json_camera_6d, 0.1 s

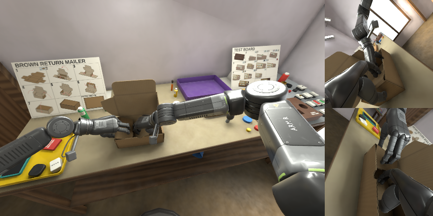R -87 130 624, 0 61 79, -95 -24 19, 49, tips 13 19 123, 23 83 125, 6 83 125, -10 40 65, -21 39 58. L -193 118 565, 20 42 89, -94 35 5, 51, tips 15 -15 124, 24 -82 125, 6 -79 125, -10 -40 66, -21 -39 59. Base. Camera 541, 2 -73 -69
{"right": {"position": [-0.087, 0.130, 0.624], "rotation": [-0.303, 0.756, -0.580, -0.953, -0.238, 0.189], "gripper": 0.049, "thumb": [0.013, 0.019, 0.123], "index": [0.023, 0.083, 0.125], "middle": [0.006, 0.083, 0.125], "ring": [-0.010, 0.040, 0.065], "little": [-0.021, 0.039, 0.058]}, "left": {"position": [-0.193, 0.118, 0.565], "rotation": [0.290, 0.838, -0.462, -0.935, 0.351, 0.050], "gripper": 0.051, "thumb": [0.015, -0.015, 0.124], "index": [0.024, -0.082, 0.125], "middle": [0.006, -0.079, 0.125], "ring": [-0.010, -0.040, 0.066], "little": [-0.021, -0.039, 0.059]}, "base": [0.000, 0.000, 0.000]}

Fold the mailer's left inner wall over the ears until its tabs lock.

{"right": {"position": [-0.081, 0.141, 0.634], "rotation": [-0.305, 0.755, -0.580, -0.952, -0.223, 0.211], "gripper": 0.057, "thumb": [0.015, 0.010, 0.124], "index": [0.023, 0.083, 0.126], "middle": [0.006, 0.083, 0.125], "ring": [-0.010, 0.040, 0.065], "little": [-0.021, 0.039, 0.058]}, "left": {"position": [-0.196, 0.123, 0.573], "rotation": [0.292, 0.841, -0.455, -0.956, 0.276, -0.101], "gripper": 0.041, "thumb": [0.015, -0.020, 0.123], "index": [0.023, -0.077, 0.125], "middle": [0.006, -0.077, 0.124], "ring": [-0.010, -0.040, 0.063], "little": [-0.021, -0.039, 0.056]}, "base": [0.000, 0.000, 0.000]}
